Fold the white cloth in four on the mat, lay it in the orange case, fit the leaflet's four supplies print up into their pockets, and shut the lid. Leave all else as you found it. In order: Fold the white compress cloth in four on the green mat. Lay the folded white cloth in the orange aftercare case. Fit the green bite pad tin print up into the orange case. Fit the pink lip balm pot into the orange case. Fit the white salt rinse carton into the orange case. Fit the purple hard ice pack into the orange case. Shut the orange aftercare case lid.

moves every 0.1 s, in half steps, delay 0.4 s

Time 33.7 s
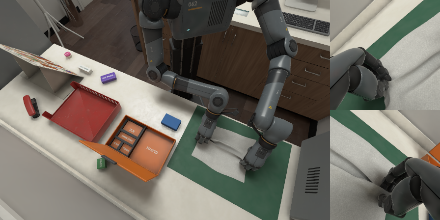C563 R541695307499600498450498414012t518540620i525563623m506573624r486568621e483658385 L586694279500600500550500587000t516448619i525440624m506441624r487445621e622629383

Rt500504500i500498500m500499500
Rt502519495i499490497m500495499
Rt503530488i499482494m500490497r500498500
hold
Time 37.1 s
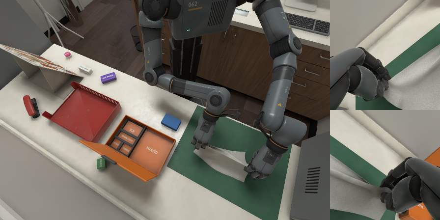C563 R532673293496600493450492414000t516547619i525560625m506563624r487556621e480652375 L580673268496600493550508586000t516448619i525440624m506441624r487445621e619622377

hold
hold
L502500501
hold
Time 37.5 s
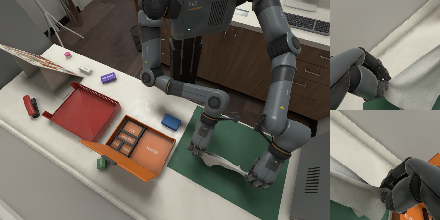C563 R527665285492599486451484415000t516547619i525560625m506563624r487556621e478649370 L575666260492599486550516585000t516448619i525440624m506441624r487445621e613617373

hold
hold
hold
hold
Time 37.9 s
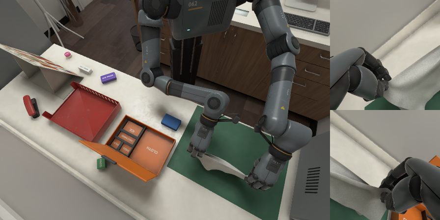C563 R526664283492598485451483415000t516547619i525560625m506563624r487556621e478648370 L575665259491598484549518585000t516448619i525440624m506441624r487446621e613617373

hold
hold
hold
hold
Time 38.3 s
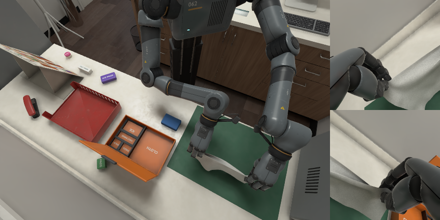C563 R526664283492598485451483415000t516547619i525560625m506563624r487556621e478648370 L575665259491598484549518585000t516448619i525440624m506441624r487446621e613617373

hold
hold
hold
hold
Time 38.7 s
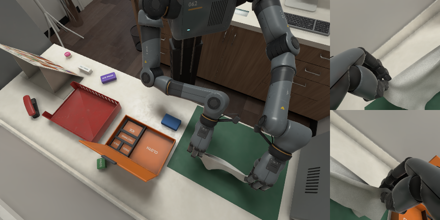C563 R526664283492598485451483415000t516547619i525560625m506563624r487556621e478648370 L575665259491598484549518585000t516448619i525440624m506441624r487446621e613617373

R509506519495500503500 L511506518498500501500
R522512540492500506500 L524512538493500504500
R533518558490500507500 L537518557490500507500
R539518566488500507500 L543522565487500509500
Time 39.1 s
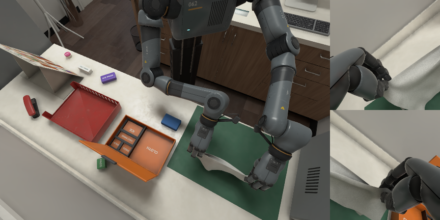C563 R526664283492598485451483415000t516547619i525560625m506563624r487556621e478648370 L575665259491598484549518585000t516448619i525440624m506441624r487446621e613617373

R538524568488502505500 L541526566488500507500e570540573
R535526565490502505500 L538528563490500507500e560532572
R531530559492500506500 L534530560492500506500
R531532557494500505500m500491496 L535532558494500507500
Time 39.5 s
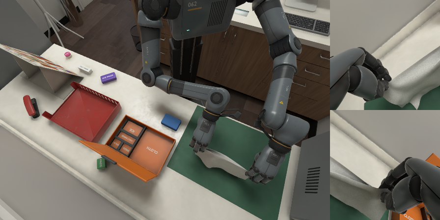C563 R530667290488597480452476416000t516547619i525560625m506563624r487556621e478651373 L579667266489597480549523584000t516449619i525440624m506441624r487446621e623624380

R530532555494500505500e509512519 L534534556494500505500
R528532552495500503500e509510517 L533534551495500503500
R526534547498500501500 L530534546497500503500
R522534540498500501500 L526534539497500503500
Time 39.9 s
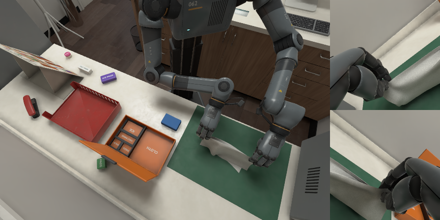C563 R538672304484595471453467418000t516547619i525560625m506563624r487556621e480655380 L587673279484595472547533582000t516449619i525440624m506441624r487446621e635632396

R518534532 L522534531
R515534527 L517534526
R512532524 L516534523
R512532522 L516532523
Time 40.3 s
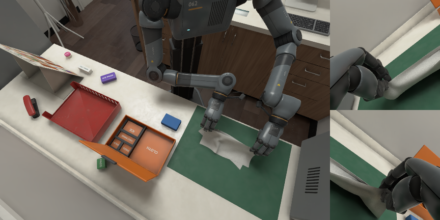C563 R544679315482593468454463420000t516547619i525560625m506562624r487556621e483658384 L593680290482593468547537580000t516449619i525440624m506441624r487446621e641636408

R512532522 L514532523
R509526519m500492497 L513528519t506479487
R505516512t504513494i499484494m500494498r500502500 L509518511t504488494i499513495m500507497r500497500
Rt502495501i500496498m500500499r499507500 L505506504t502508502i500502499m500499499r499492500
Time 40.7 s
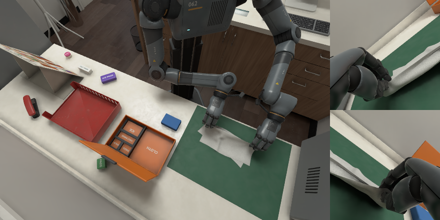C563 R548686321481592467454462420000t516547619i525560625m506562624r487556621e485659388 L597687296481592467546538580000t516449619i525440624m506441624r487446621e644637414

Rt501481504i500505500m500503501r499509500 Lt501522504i501495500m500493500r499491500
Rt501479504i501507500m500504501r499509500 Lt501525504i501493500m500492500r499490500
Rt500481503m500504501 Lt500522503i501493501
Rt500492501 Lt500509501i500497501
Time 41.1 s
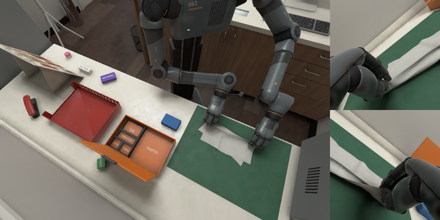C563 R550692325481592467454462420000t516547619i525560625m506563624r487556621e486660391 L599692301481593467546538580000t516449619i525440624m506441624r487445621e645638418

Rt500499500i500501500 Lt500502500r500499500
R501498498 L498498499t500498500m500501500
R499484498508500494500 L498486499508500494500m500501500
R497472497517500491500 L499472498517500491500
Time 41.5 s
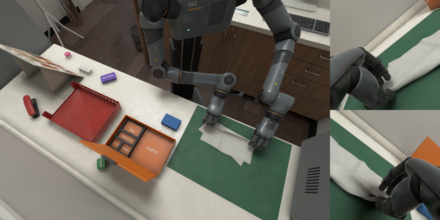C563 R550692325481593467454462420021t517528623i525566625m506566625r486566621e486660391 L599692300481593467546538580022t517472623i525434624m506434624r486434621e645637418

R497466497520500489500e500498494 L499464498520500489500
R499468498517500491500e502498492 L498466501518500489500
R499480498512500493500 L506470514512492493500
R502492499507498498500 L514472529505484497500
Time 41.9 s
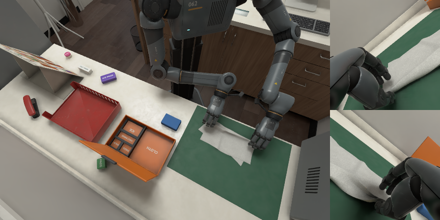C563 R550691325483594469453465419024t517527623i525567625m506567625r486567621e486660391 L599691300482594469547535581024t517473623i525433625m506434624r486433621e645637417

R514486487512486495500 L523468550502476499500
R529476471522472490500t500497500i500503500m500503500r500503500 L528460560502472501500
R540472457521456492500t500495500i500505500m500505500r500505500 L531460565502468501500
R546476451516442494500t500497500i500502500m500502500r500503500e487474446 L531464563502468499500
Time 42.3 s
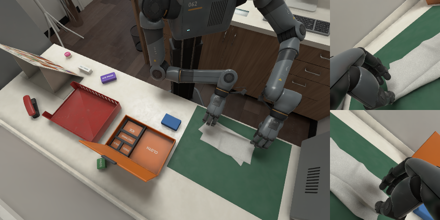C563 R550685324490598482451479415023t517527623i525567625m506567625r486567621e486660390 L600684302490598481545521587023t517473623i525433625m506434624r486433621e647634417

R548484451511434497500t500493500i501506500m500506500r499506500e476468439 L531468565502466499500
R549490454504432499500t500497500i500502500m500502500r500502500 L531472565502466501500
R549494454500430500500t500493500i501507500m500507500r499507500 L531476565502468501500
R549496454500430500500t500498500i500502500m500502500r500501500 L531478563504470499500
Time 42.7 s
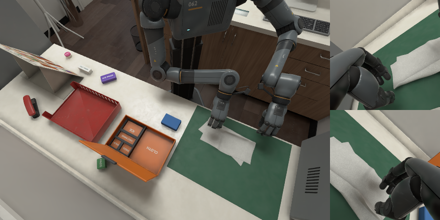C563 R556681320497600493468492406028t517525623i526569625m506569625r485569621e487658385 L605676314494598481529520594023t517473623i525433625m506434624r486433621e650635428

R551498453501432498500t500493500i501506500m500507500r499506500 L527482556504472499500
R552504451501432498500t500498500i500501500m500502500r500501500 L522488546502476501500
R552508451500432500500t500493500i501507500m500507500r499507500 L511496526502486501500
R552508451500432500500
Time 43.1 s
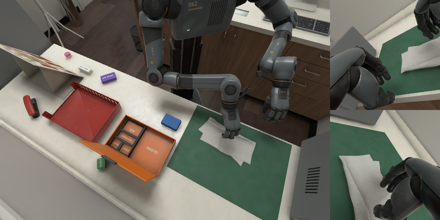C563 R568678308499600499524499403040t517519623i526575625m506575625r485575621e484650371 L613669330499598481502519598023t517473623i525433625m506434624r486433621e650636446

R547508453498440499500t500495500
R538506461499450498500r500502500
R523504480499470498500r500501500
R507500492
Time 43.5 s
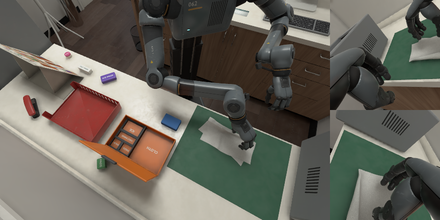C563 R579679298499600500568501427050t517513623i527580625m506581625r484580621e488640360 L617667338501598482488518598023t517473623i525433625m506434624r486433621e649636452

L499498502
hold
hold
R500502500
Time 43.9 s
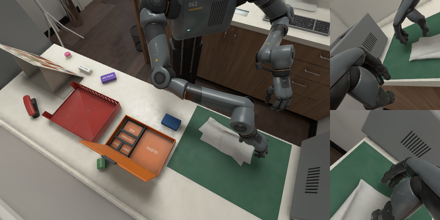C563 R586680291500600500586500450057t517510623i527583625m506583625r484583621e493633356 L617667337502598482488518598023t517473623i525433625m506434624r486433621e649636452

hold
R499502502
hold
hold
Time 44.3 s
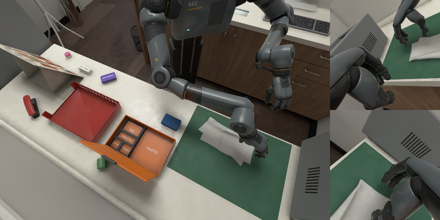C563 R586680291500600499587500450057t517510623i527583625m506583625r484583621e493633356 L617667338502598482488518598023t517473623i525433625m506434624r486433621e649636452

hold
R482496505500522500500t500502500i500499500m500499500r500499500 Lt500503500i500497500m500497500r500497500
R461494513502544501500t500506500i500498500r500497500 Lt500509500i501492500m500491500r499492500
R448494520500556500500t500503500m500498500r500498500 Lt500509500i501491500m500491500r499491500
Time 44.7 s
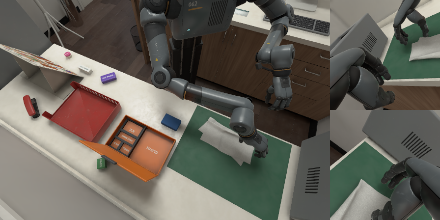C563 R586680291500600499587500450057t517510623i527583625m506583625r484583621e493634356 L617667338502598482488518598023t517473623i525433625m506434624r486433621e649636452

R446494522501562498500t500505500i500498500r500496500 L496498499t500499500i500501500m500501500r500501500
R444496521501564498500t501514498i499492499m500495499e473534534 L488502478502508499500
R444498519502564501500t500503500i500496500m500495500r500496500e481530530 L479508452504516499500t500497500i500502500m500501500r500502500
R442502519501564502500t500504500i500496500m500497500e488528532 L472510431506522500500t500501500i500499500m500499500r500499500
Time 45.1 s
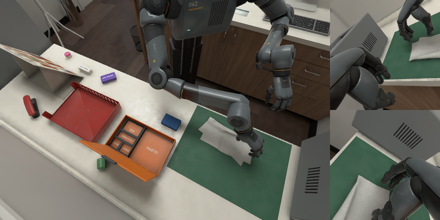C563 R581680293500600500574500433053t517513623i527582625m506583625r484582621e489637358 L617667337501598482488518598033t517478623i526429625m506429624r485428621e649636452

R442504519502562501500t499495501 L465512419506524500500t500503500m500497500
R440504520502562501500m500499500r500499500 L462512416506526500500t500504500i500497500m500498500r500497500
R437506523502564501500t500498500m500500501r500499500 L462514418506528500500m500498500
R437506523501564502500m500498500 L462516418507528498500t500503500i500497500m500497500r500497500
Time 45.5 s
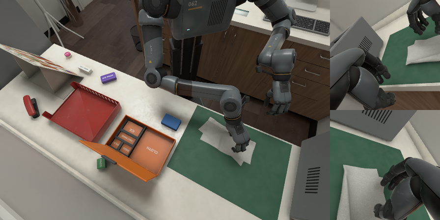C563 R569679298501600500536499407040t517521623i526576625m506578624r485578621e483645366 L614668331501599485496515599030t517476623i526430625m506430625r485429621e650637445

R439510524501562502500m500499500 L462520418505526497500
R444512521502556501500 L462524418504526499500t500502500i500498500m500498500r500498500
R453510517502548501500e505512518 L462526418506526500500
R472506510501528502500 L464528418505526497500
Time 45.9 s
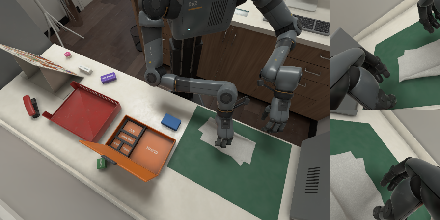C563 R555680302501600500490500401042t517517623i526576625m506577625r485577621e482651373 L606671313499600491515510598037t517480623i526427625m506427625r485426621e648636425

L465530421505524497500
L470526433504520499500
L474520447502518499500
L485512473
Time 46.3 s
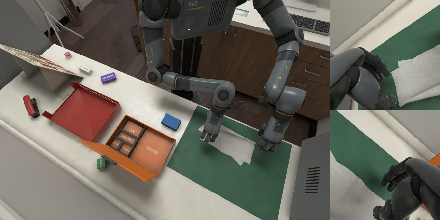C563 R544682307501600499453500412042t517518623i526576625m506576625r485577621e484655379 L597677293499600497537503593041t517482623i526424625m506425625r485424621e639633400

hold
hold
L502498501
R500500500
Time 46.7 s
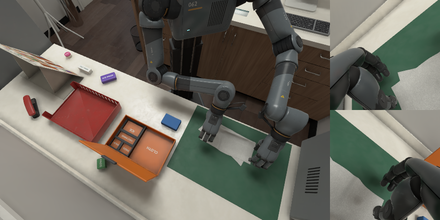C563 R544682307500600500452500412042t517518623i526576625m506576625r485577621e484655379 L592682282500600500548500588041t517482623i526424625m506424625r485424621e630629389

hold
hold
hold
R498498499
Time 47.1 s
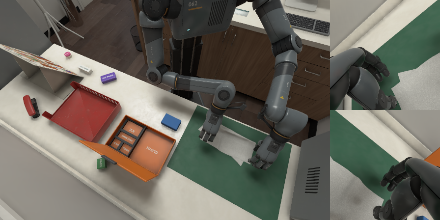C563 R544682307500600500452500412042t517518623i526576625m506576625r485577621e484655379 L592682282500600499548501588041t517482623i526424625m506424625r485424621e629629388

hold
hold
hold
R492516500t500502500i500498500m500499500r500498500 L501516498t500499500i500501500m500501500r500501500
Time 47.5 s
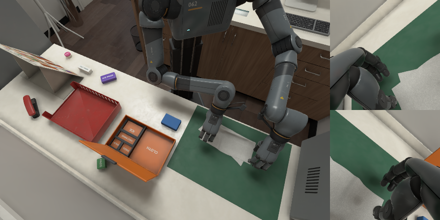C563 R544682307500600500452500412042t517518623i526576625m506576625r485577621e484655379 L592682282500600499548501588041t517482623i526424625m506424625r485424621e629629388

R484532497t500506500i500496500m500498500 L500532494
R480542496t500501500i500499500m500499500r500499500 L498540491
R482540497 L497540491
R488536499 L499536496
R494530500i500501500 L498530499
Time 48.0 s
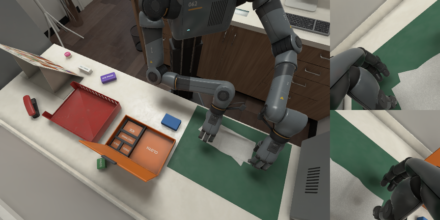C563 R543683306500600500452500412041t517518623i526575625m506576625r485576621e483655379 L592683281500600499548501588041t517482623i526424625m506425625r485424621e629629388

R500524500 L502524501
R500518500 L502520501
R500510500
L500508500
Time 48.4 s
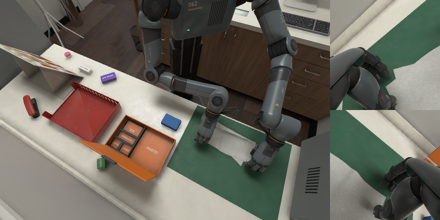C563 R540692306500600500452500412039t517519623i526574625m506575625r485575621e480656382 L592692280500600500548500588039t517481623i526425625m506425625r485425621e625631386

hold
Rt500499501
R500508500t500502501i500498500m500497500r500497500 Lt501498501i500502500m500502500r500503500
R501508502t501504500i500497500m500498500r501494500 L502508501t501497500i500503500m500501500r501507500
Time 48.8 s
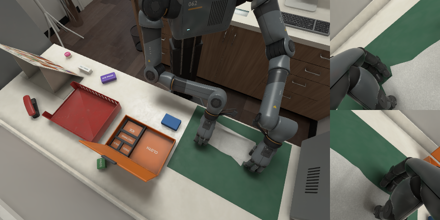C563 R540695306500600500452500412039t517519623i526575625m506575625r485575621e480657383 L592695280500600499548501588039t516481623i526425625m506425625r485425621e623632386

Rt500501500m500498500r500498500 L503508503t501490499i499507499m500503500
R501508502t501503500i500498500m500499500r500495500 L505510506t502479495i499512497m500506498r500505500
R503508503t501512498i499493499m500496499r500496500 L505508504t503477494i499513497m500508498r500503500
R503508505t500503500i500496500m500495500r500497500 L503508503t504468489i499516495m500510497r500503500
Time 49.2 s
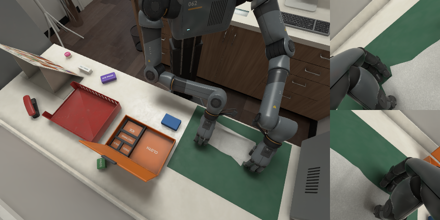C563 R540695306500600500452500412037t516520624i526574625m506574625r485574621e480657383 L592695280500600499548501588038t516481624i526426625m506426625r485426621e623632386

R501508502t501502501i500495500m500495500r500496500 L501504502t503475490i499514496m500510498r500504500
R501508502t501496501i500497500m500496500 L503502503t502484493i499511496m500508498r500505500
R501508504t501506499i500496499m500498499r500495500 L503502505t502486494i499513496m500506499r500505500
R502508507t503520494i499488496m500494498r500495500 L503504505t502487495m500506499r500505500
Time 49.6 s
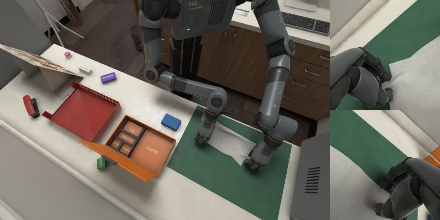C563 R540695307500600500453500412027t516526623i525569624m506571624r486568621e480657383 L593695281500600499548500588010t518462620i525439622m506433623r486433621e624632387

R502508507t504532488i499482494m500491497 L505504504t502486494i499515495m500506499r500504500
R501506504t504531487i499483494m500491497 L505504506t502485493i499516494m500507498r500504500
R503504503i499487496m500493498r500497500 L505506506t502484493i499518494m500507498r500504500
R505502506t503517492i499485495m500495499r500497500 L506506508t503482491i498519493m500508497
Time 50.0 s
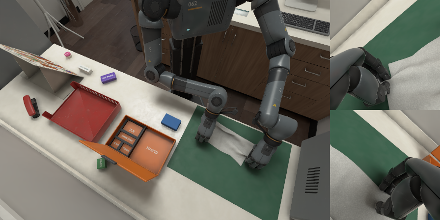C563 R541695308500600500452500412020t516528623i525564624m506566624r486564621e481657384 L593695282500600499548501588000t518454617i525440623m506440622r486438621e625633388

R504502507m500494499r500496500 L506506508r500502500
R504504507500500500500t504516492i499483493m500493498r500496500 L506506508t503480490i498521492m500509497r500502500
Rt504516492i499482493m500492498r500496500 L506506508r500502500
R503506505t504517491i498481492m500491497r500497500 Lt504480489r500502500
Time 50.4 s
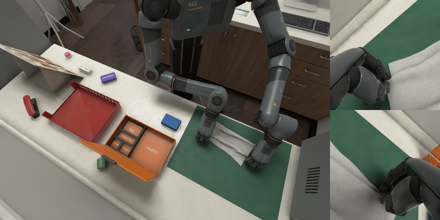C563 R541695309500600500452500412000t517548617i524557623m506559622r486559621e481658384 L593695283500600499548501588000t518453618i525440624m506442623r487444621e626633389

R503506505r500498500 Lt504479488i498522490m500509496r500503500
Rt504518491i498480492m500491497r500498500 L503508503t504478488
Rm500491496r500498500 Lm500509496
Rt504519490m500490496r500498500
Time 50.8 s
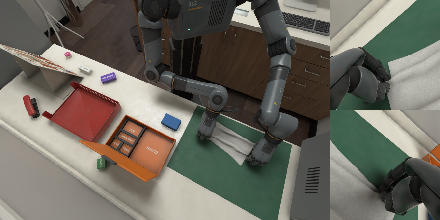C563 R541695309500600499452499412000t517549617i524557624m506558623r487555621e481658385 L594695284499600499548501588000t517453619i525441625m506443623r487445621e627633390

Rt505520490i498479491r500498500 Li498523490
R501506502t505520489m500489496r500498500 L503506503
R501494504m500489495e497498495 L505494504
R503482505t505521488i498478490m500488495r500498500e498496493 L505480504m500510496
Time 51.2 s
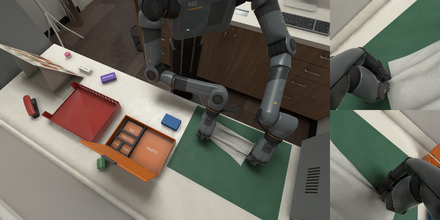C563 R542695310500600499452499412000t516549618i524556624m506557624r487553621e481658385 L594695284499600499548502588000t517453619i525441625m506443623r487448621e627633390

R503468503t505522488 L503466503
R501460504 L501460504r500501500
R499460504t505523487r500499500 L501460504t505477488
R499468504t505524487i498479490m500488494r500499500 L501466502
R499482502 L500480500i498523490
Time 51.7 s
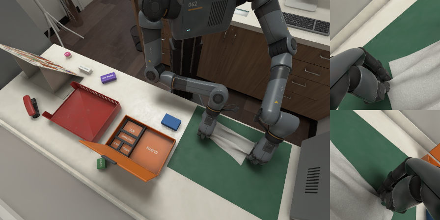C563 R542693310500600499452499412000t516549619i524555625m506557624r487551621e480657384 L594693284500600499548501588000t517453619i525442625m506444623r487448621e628633391

R500494500 Lt505477487
Ri498478489r500499500 Lm500510496r500501500
Rt505524486
Rm500487494 Li498524489
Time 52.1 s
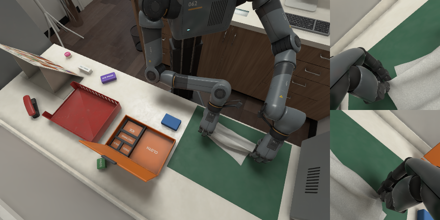C563 R542685311500600499453499412000t516548619i524554625m506556625r487549621e481657383 L595685285500600499548501588000t517453619i525441625m506444624r487449621e631631392

R500490500498500501500 L500488500498500501500t505476486m500510495
R498466499493500504500 L501466498494500505500
R496440499490500505500 L502442499490500505500
R494424498487500509500e499486475 L501422498485500508500
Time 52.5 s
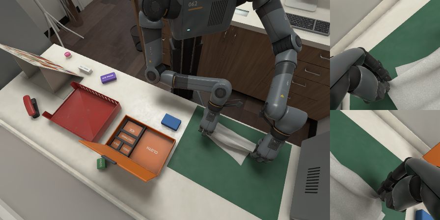C563 R542684311500600500452500412000t516549620i524554625m506556625r487548621e481657383 L595684285500600499548501588000t517453620i525442625m506445624r487450621e631631391

R492416498485500510500e501484469 L501414498483500509500
R493414496483502509500e503482470 L501412496483500509500e526482510
R493416494483502509500 L500414492485500510500
R491420489485500510500e514488481 L498418487485500508500
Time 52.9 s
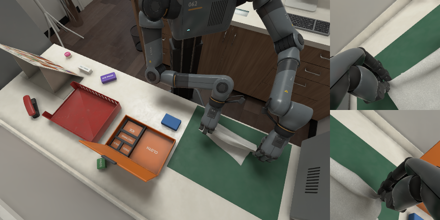C563 R542675310497600494453493412000t516548620i524554625m506556625r487548621e482656381 L594675284497600494548507588000t516453620i525442625m506445624r487450621e634630393

R487422486485500508500e526498495 L496420484485500508500
R486424483485500508500e530498496 L493420481485500508500
R485428479485500510500e522490488 L490424476485500508500
R483436472487500509500 L488434471485500508500
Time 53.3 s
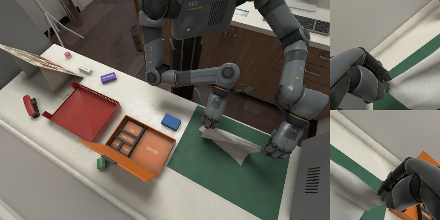C563 R541656309490598481453478414000t516549620i524554625m506556625r487548621e482652375 L594657283490598481547521586000t517453620i525442625m506445624r487450621e639627395

R477450464490502505500 L484448464488500507500
R474472455494502505500 L478468454
R471488450497500503500e497496495 L473484448
R472496452e501502502 L475494451
